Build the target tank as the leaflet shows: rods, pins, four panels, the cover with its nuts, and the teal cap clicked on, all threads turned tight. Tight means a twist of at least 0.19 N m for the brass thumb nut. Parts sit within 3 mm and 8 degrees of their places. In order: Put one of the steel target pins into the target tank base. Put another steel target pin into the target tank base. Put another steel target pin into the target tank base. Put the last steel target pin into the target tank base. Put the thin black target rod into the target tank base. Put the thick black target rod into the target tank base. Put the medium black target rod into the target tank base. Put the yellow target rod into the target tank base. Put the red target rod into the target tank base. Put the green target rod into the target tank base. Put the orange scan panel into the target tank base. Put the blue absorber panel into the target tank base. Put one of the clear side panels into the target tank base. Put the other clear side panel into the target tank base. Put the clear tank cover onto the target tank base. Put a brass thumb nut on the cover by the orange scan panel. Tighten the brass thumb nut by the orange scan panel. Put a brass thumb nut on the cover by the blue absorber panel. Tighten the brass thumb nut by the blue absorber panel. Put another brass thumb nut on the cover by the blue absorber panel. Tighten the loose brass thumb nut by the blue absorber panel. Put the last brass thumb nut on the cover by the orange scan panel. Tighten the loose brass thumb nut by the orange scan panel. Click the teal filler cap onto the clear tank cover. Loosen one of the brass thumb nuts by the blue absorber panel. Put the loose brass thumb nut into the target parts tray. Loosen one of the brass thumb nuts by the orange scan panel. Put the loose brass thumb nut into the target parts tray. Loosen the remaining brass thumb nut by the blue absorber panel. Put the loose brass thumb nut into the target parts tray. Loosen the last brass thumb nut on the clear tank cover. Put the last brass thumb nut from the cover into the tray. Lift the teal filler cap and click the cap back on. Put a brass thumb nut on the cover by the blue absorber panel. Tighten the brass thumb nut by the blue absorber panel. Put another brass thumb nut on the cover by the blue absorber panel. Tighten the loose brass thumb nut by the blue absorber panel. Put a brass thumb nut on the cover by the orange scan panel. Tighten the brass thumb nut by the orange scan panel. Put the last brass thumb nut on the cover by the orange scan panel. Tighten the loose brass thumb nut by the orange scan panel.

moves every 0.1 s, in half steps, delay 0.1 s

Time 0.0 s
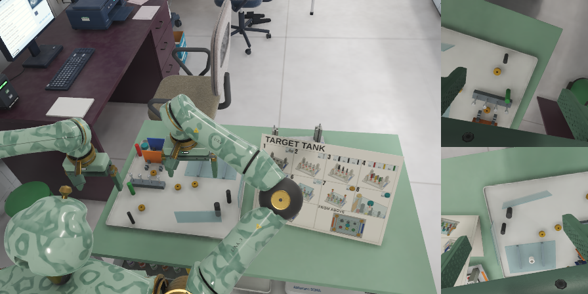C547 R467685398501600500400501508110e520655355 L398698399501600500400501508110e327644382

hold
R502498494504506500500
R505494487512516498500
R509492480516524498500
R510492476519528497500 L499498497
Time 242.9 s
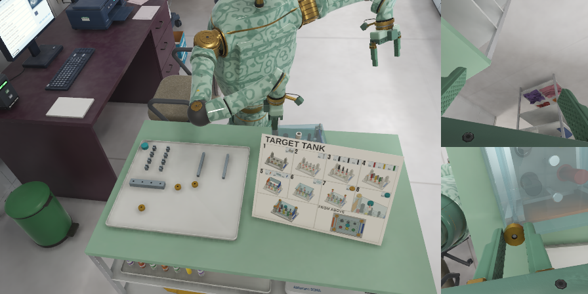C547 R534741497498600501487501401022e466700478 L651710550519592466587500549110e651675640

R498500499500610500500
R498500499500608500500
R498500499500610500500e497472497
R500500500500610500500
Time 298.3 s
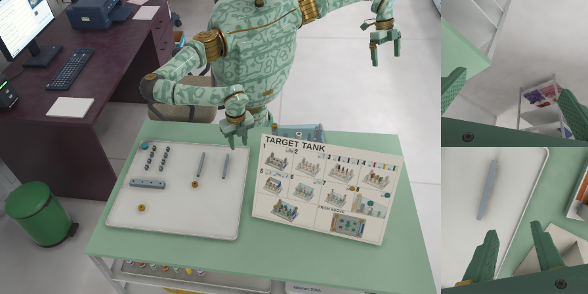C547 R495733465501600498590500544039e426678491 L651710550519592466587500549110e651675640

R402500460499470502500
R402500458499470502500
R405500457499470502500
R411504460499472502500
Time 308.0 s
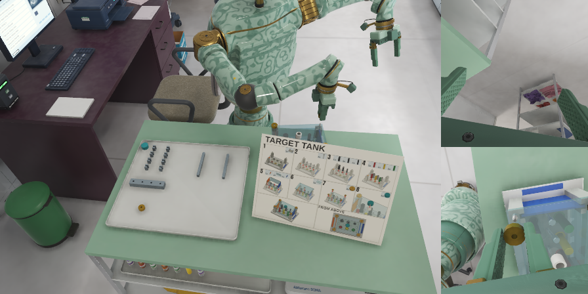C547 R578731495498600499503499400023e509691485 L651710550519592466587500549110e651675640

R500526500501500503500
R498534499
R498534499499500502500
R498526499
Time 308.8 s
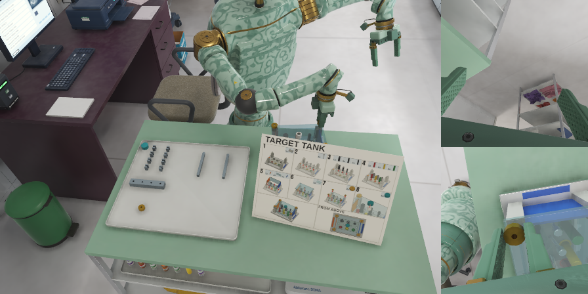C547 R577739495496600499503499400023e509697487 L651710550519592466587500549110e651675640

R499500502
R499504502
hold
R500502500500508500500
R500502500500544500500
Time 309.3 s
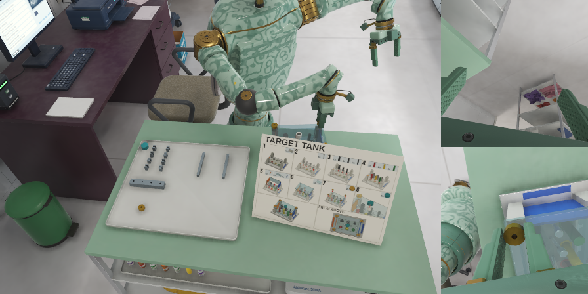C547 R577740495496600499503499400023e509698487 L651710550519592466587500549110e651675640

R500502500500582500500
R499500502500600500500
R499500502500604500500
R499500502500604500500
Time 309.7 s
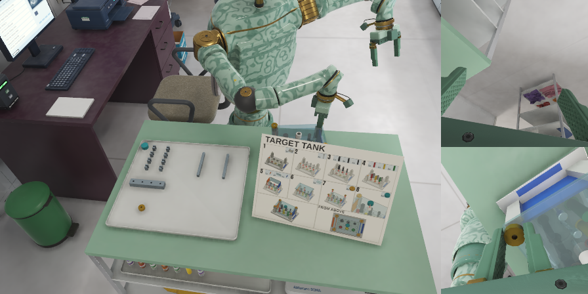C547 R577740495497600500454499411022e508694485 L651710550519592466587500549110e651675640

R499500502500604500500
R499500502500604500500e493480495
R499500502500604500500
R501500503501604498500
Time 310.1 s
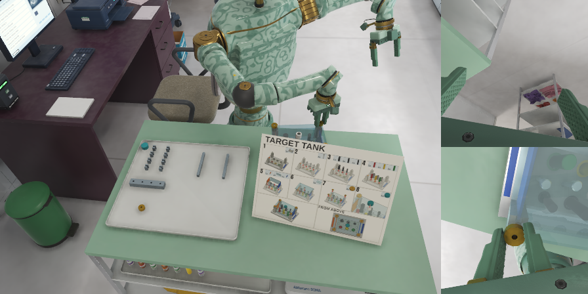C547 R577740495498600501405499469022e507688484 L651710550519592466587500549110e651675640

R501500503501604498500
R502500501500604500500
R502500501500602500500
R502500501500604500500
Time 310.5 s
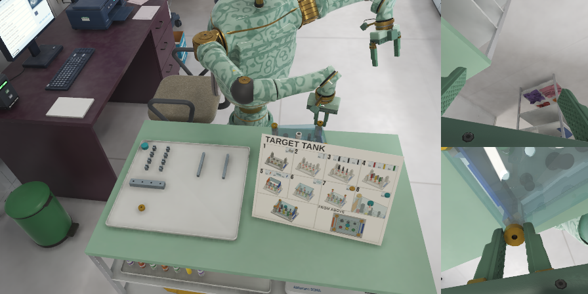C547 R577740495500600500411500546022e506682483 L651710550519592466587500549110e651675640

R502500501500604500500
R502500501501602498500
R502500501501604498500
R502500501500604500500
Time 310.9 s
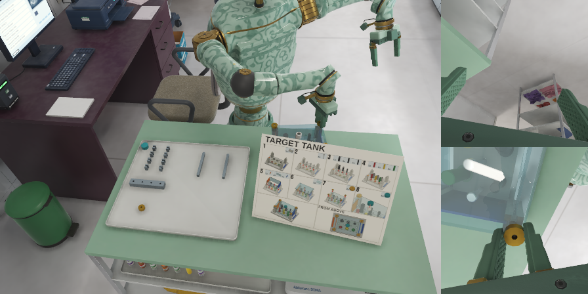C547 R577740495501600499469501595022e506675484 L651710550519592466587500549110e651675640

R502500501500604500500
R502500501500604500500
R501500498500604500500
R501500498500604500500
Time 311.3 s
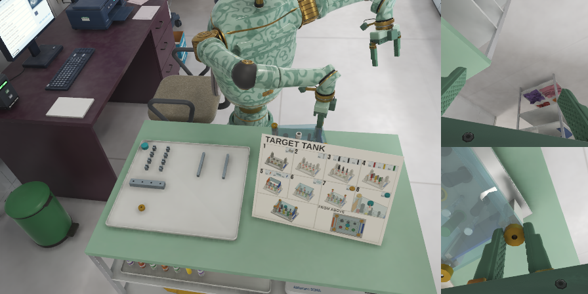C547 R577740495500600497545502589022e508667486 L651710550519592466587500549110e651675640

R501500498500606500500
R501500498498604499500
R500500500498604499500
R500500500498604499500
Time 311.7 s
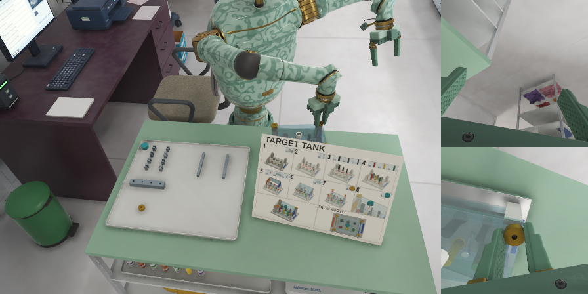C547 R577740495498600497595503531022e510660489 L651710550519592466587500549110e651675640

R500500500500602500500
R500500500500590500500
R500500500498574499500e513474521
R500500500498544499500
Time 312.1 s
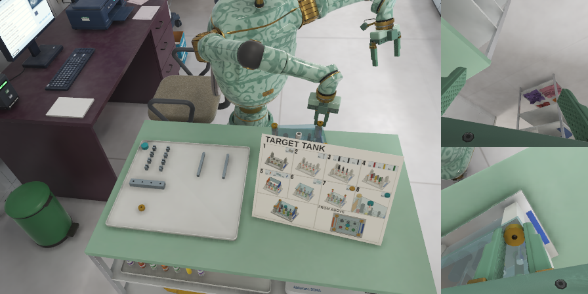C547 R577740495497600497591502459022e513654493 L651710550519592466587500549110e651675640

R500500500500516500500
hold
hold
hold
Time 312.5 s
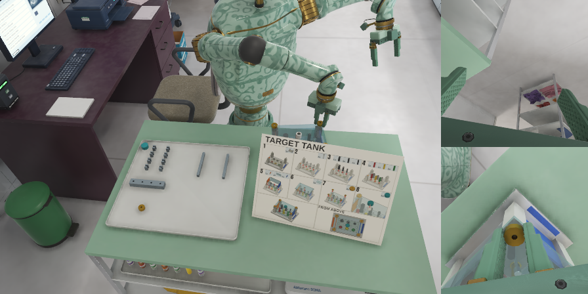C547 R577740494497600498581501442022e514652495 L651710550519592466587500549110e651675640

hold
R500500500500500500514
hold
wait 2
R500500500500474500500
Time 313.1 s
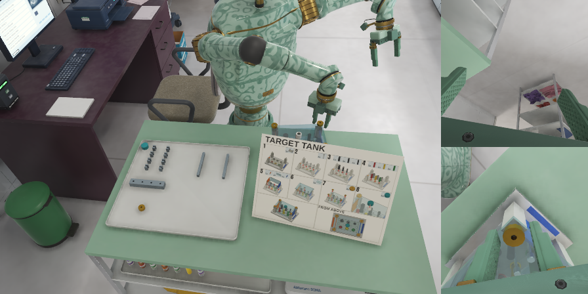C547 R577740494497600498581501442036e514652495 L651710550519592466587500549110e651675640

R500498500500430500500
R500498500500400500500
R499498502500390500500
R499500502500388500500e483530480
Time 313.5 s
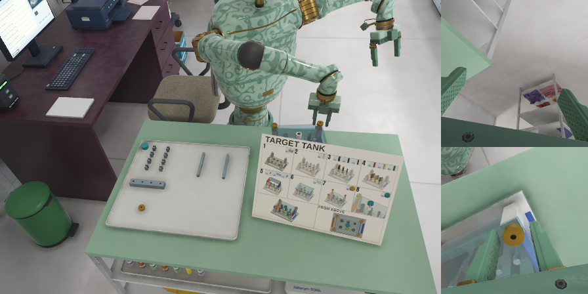C547 R577740494497600497598502482036e512656492 L651710550519592466587500549110e651675640

R500500500500388500500
R500500500500390500500
R500500500500390500500
R499500502500390500500
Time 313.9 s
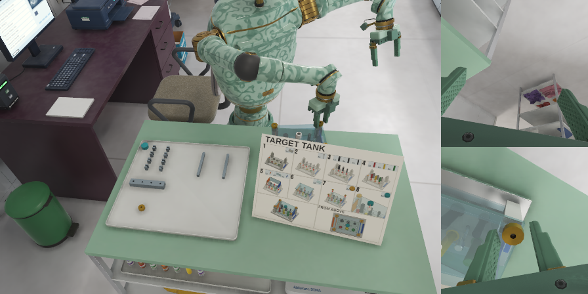C547 R578740495499600497579502561036e509663487 L651710550519592466587500549110e651675640

R499500502500390500500
R499500502500390500500
R500500500498390499500
R500500500498390499500
